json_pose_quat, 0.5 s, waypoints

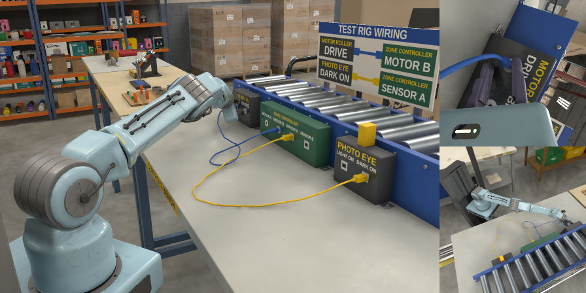R 938 114 65, 89 13 -44, 35 43 83, 30. Base. Camera -348 -551 448, 81 46 -35, 48 -88 -4
{"arm": {"position": [0.938, 0.114, 0.065], "rotation": [0.416, 0.421, 0.737, 0.326], "gripper": 0.030}, "base": [0.000, 0.000, 0.000]}

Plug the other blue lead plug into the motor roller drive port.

{"arm": {"position": [0.883, 0.126, 0.107]}}
